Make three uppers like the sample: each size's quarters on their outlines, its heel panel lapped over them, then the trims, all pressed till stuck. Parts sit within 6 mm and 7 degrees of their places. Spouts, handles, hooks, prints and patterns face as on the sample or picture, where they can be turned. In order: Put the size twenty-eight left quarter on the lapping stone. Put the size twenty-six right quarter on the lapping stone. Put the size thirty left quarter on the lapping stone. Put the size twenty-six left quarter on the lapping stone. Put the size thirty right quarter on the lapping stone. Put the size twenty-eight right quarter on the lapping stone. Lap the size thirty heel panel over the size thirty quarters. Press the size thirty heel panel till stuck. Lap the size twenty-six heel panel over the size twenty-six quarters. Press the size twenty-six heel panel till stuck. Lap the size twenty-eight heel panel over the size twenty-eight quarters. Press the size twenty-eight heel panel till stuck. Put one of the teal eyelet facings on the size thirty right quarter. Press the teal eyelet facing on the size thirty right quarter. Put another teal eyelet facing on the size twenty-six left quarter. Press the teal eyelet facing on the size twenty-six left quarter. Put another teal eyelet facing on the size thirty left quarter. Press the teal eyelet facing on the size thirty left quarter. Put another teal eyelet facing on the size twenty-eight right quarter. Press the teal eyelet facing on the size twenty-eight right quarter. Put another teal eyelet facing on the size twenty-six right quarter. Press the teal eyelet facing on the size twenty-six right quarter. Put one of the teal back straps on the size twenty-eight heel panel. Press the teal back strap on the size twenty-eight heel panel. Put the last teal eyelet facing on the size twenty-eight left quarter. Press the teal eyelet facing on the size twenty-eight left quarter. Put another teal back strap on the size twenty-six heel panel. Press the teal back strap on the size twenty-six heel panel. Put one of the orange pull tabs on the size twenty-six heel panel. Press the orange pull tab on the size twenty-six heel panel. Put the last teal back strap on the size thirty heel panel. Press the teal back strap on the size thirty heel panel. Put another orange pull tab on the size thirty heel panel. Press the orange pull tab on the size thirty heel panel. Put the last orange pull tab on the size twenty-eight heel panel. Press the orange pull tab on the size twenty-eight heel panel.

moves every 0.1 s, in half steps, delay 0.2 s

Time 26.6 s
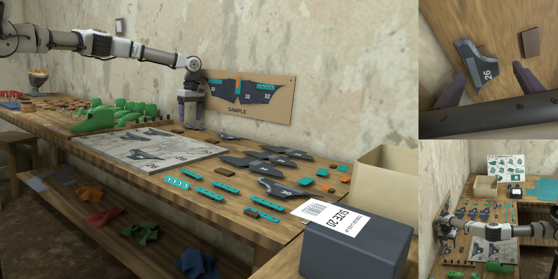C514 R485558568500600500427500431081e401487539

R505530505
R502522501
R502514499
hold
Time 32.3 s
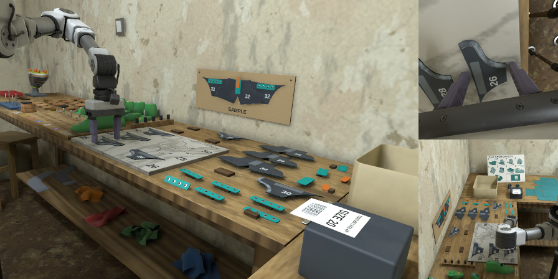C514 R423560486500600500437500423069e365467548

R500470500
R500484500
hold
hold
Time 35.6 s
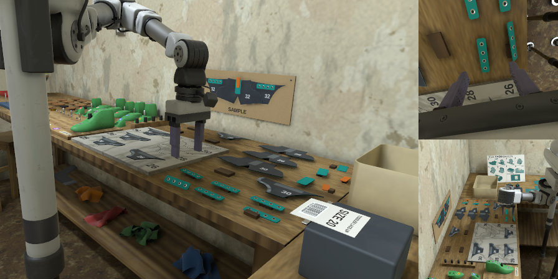C514 R494552429500600500436500423069e435463490

B497479499
B498483500
B499487500
B499491500
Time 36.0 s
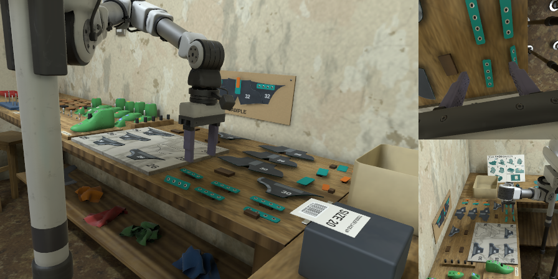C514 R502552422500600500436500423069e442463484

B499495500
hold
hold
hold
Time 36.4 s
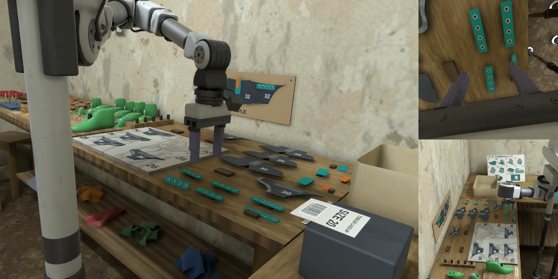C514 R504552421500600500436500423069e444463482

hold
R512488497
R528478494
R556484487
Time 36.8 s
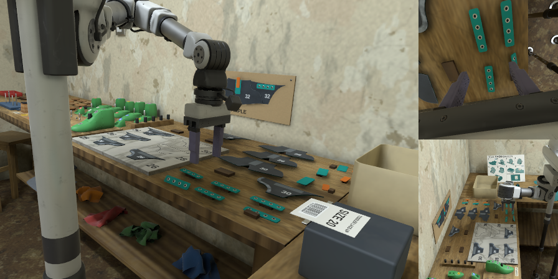C514 R505551421500600500436500423069e445463482

R583496479500500500512
R599502477500498500500
R603502476
R603500476
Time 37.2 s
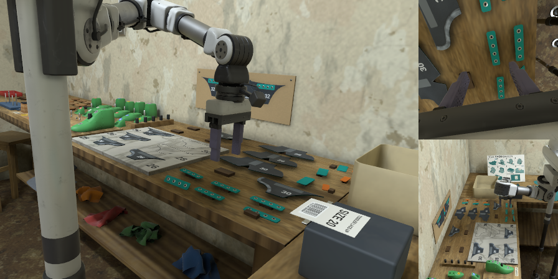C514 R521549417500600500436500423069e461464480

R603504476
R596518478
R583530479
R553538488
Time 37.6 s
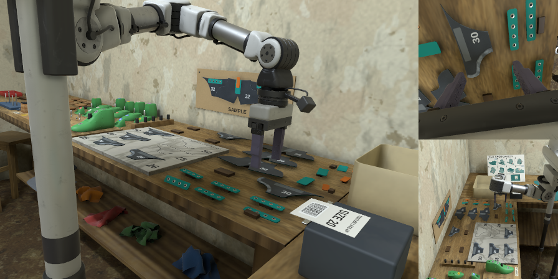C514 R543550411500600500436499423081e480468473

R522540496
R504526501
R500508500
hold
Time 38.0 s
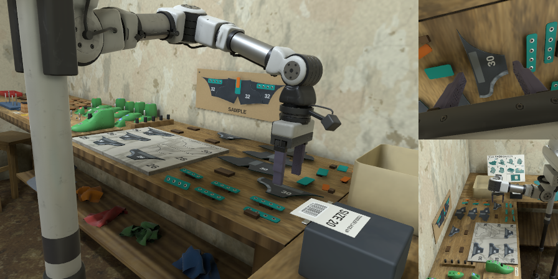C514 R550558410500600500436500423081e487473470

hold
R493520504
R489538507
R491538507
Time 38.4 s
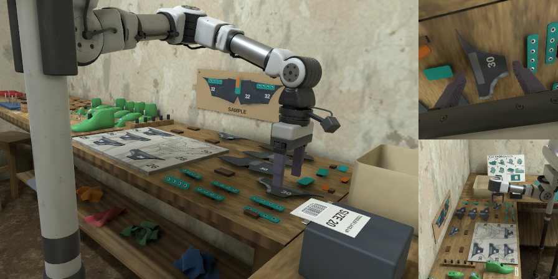C514 R550558410500600500436500423081e486473470

R497524503
R498512501
hold
hold
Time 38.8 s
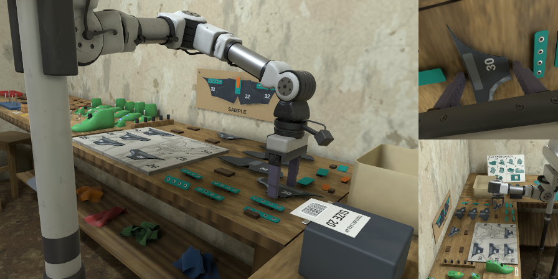C514 R548565411500600500436500423081e486477471

R500500500502500499479
hold
hold
hold
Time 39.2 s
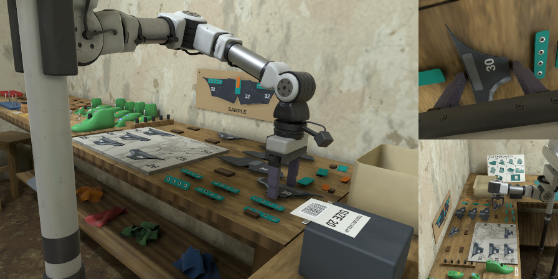C514 R548565411500600500436501423081e486477470

hold
hold
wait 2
R500478500
R497454505
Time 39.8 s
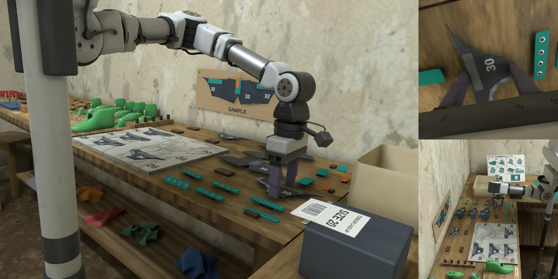C514 R548565411500600501436501423069e486477470

R485442527
R466444551
R454460573
R446480583499502502500
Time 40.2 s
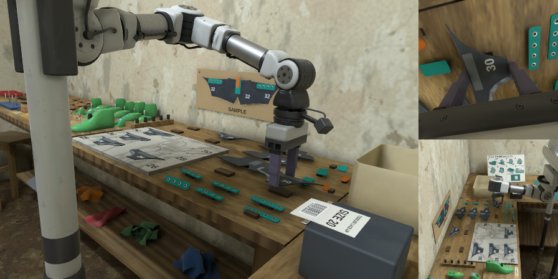C514 R547557413501600501436501423069e483472472

R445494586
R443500588
R444500590
R443500588
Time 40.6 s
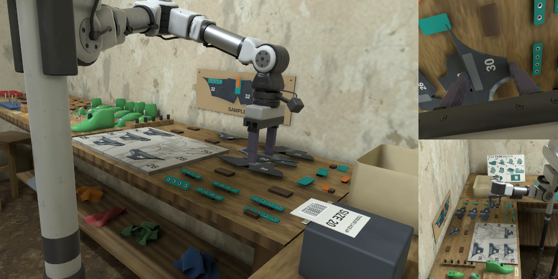C514 R534552432500600500436500423069e459467481

R443500588
R443500588500502500500
R443500588
R443500588
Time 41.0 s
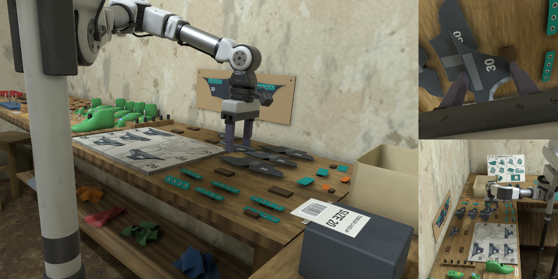C514 R522552452500600500435500424069e438466484

R443500588
R443502588
R443502588
R445504588502502499500
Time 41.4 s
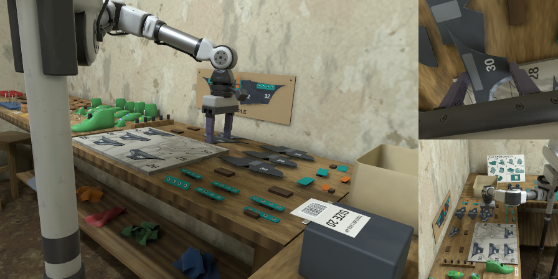C514 R511552468500600500435500424069e425466483

R448514583
R452526573
R469536546501500502500
R487538520
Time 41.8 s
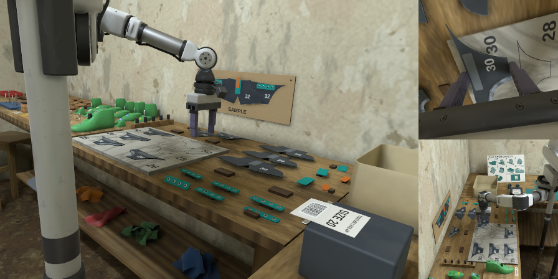C514 R498554489501600500434500425069e410469480

R497524505
hold
hold
R500512500
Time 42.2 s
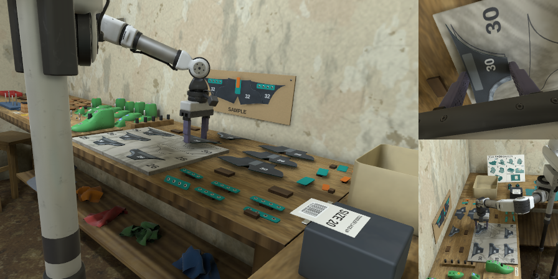C514 R495560494500600500434500425069e410472481

R499522502
R499520502
R500512500
hold
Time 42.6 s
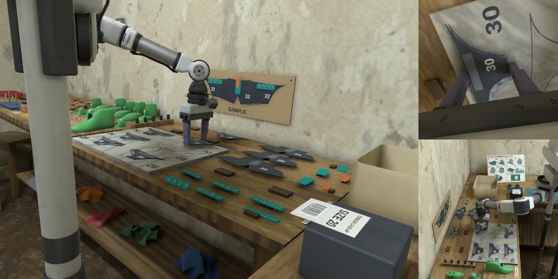C514 R495563494500600500434500425069e410474481

R500504500500500500510
R500502500500500500507
hold
hold
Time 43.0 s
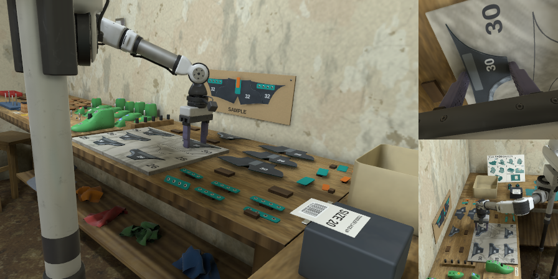C514 R495564494500600500434500425069e410474481

hold
hold
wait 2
R501482502
R504464507
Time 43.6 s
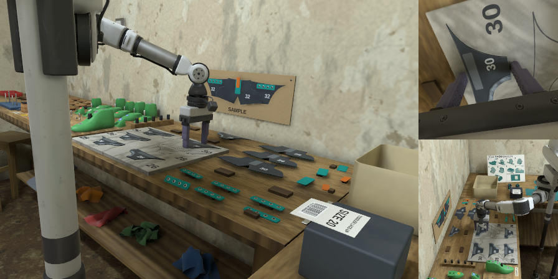C514 R495564494500600500434500425076e410474481

R520452526
R536456548
R551470565
R556486574
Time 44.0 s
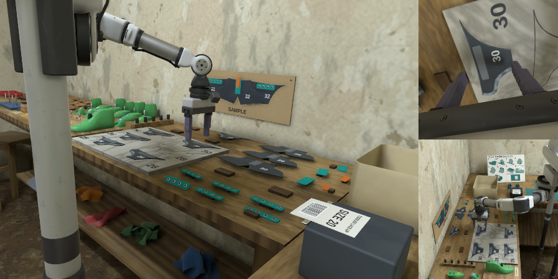C514 R499555499500600500434500425076e413471482

R559496577
R561500577
R559502577
R559502577
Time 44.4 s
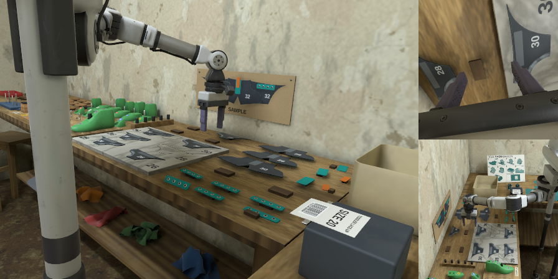C514 R511553516500600499434500425076e428475485

R556504574
R552510567
R533520545
R515526523
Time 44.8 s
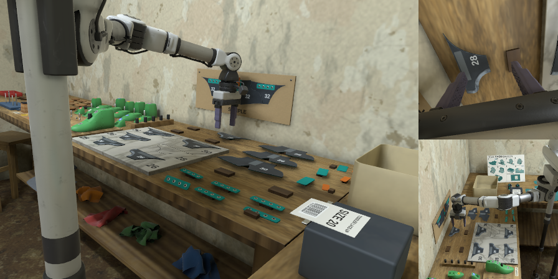C514 R522553529500600499434499425076e442479486

R505518509
hold
R500500500
hold
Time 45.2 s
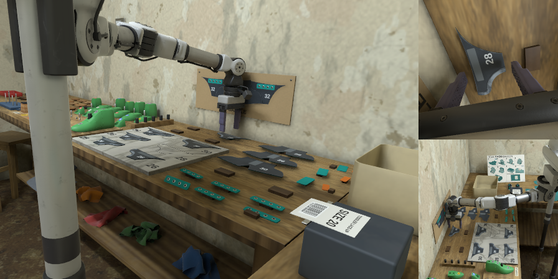C514 R525557534500600500434500425076e450484485

hold
hold
R502520501500502500500
R502538501
R502540501
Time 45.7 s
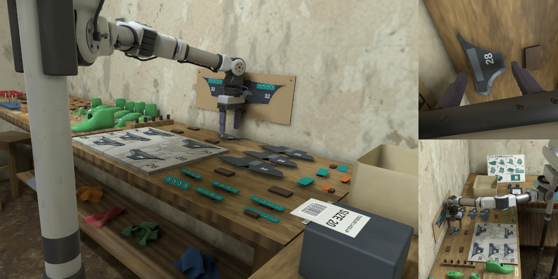C514 R525559534500600500434500425076e450485485

R500526500
R500512500
hold
hold
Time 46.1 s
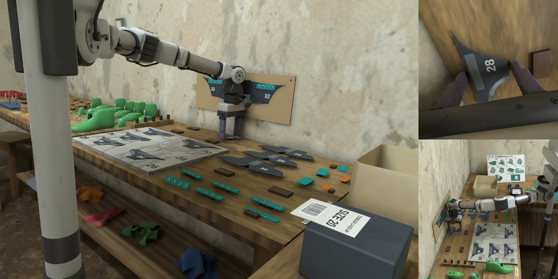C514 R526565534500600500434500425076e451488485

R498500501501500502479
hold
R500500500500500500500
hold
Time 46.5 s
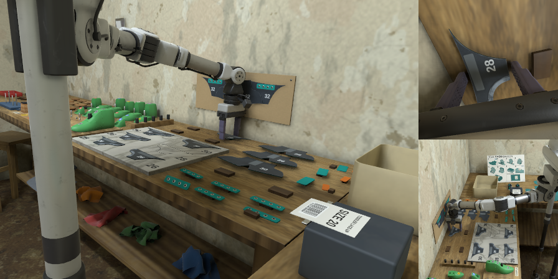C514 R526565534500600500434500425076e452488485

hold
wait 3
R499478498
R496456493
R476444473
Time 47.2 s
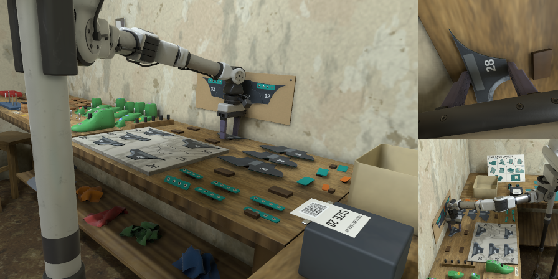C514 R526565534500600500434500425065e452488485

R458448452
R442464433
R435482422
R432494417
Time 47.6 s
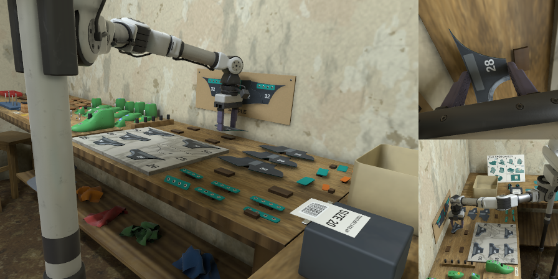C514 R519554527500600501433501425065e437478486

R432500417
R432500417498498499500
R431500415
R431500415
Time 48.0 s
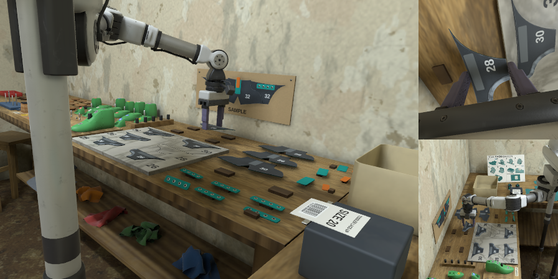C514 R507552512500600501433501425065e423473484

R432500417
R432500419
R432504417
R435512421
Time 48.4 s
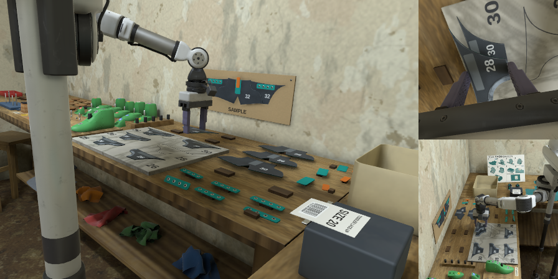C514 R490552492500600501434501425065e402466477

R444520430
R463532454
R483536478
R496524493
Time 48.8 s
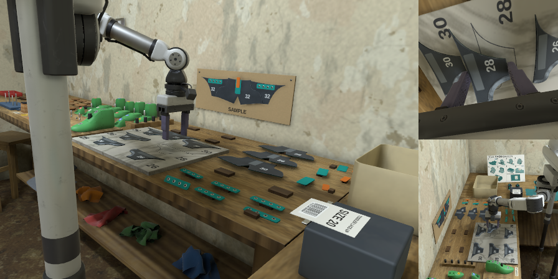C514 R477556476500600501434500425065e392465471

R500508500
hold
R500500500
R500502500
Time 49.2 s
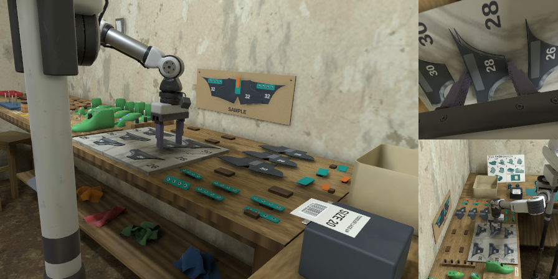C514 R476560475500600500434500425065e392467472

R500512500
R498520501500502500500
R498520501
R500514500
R500506500
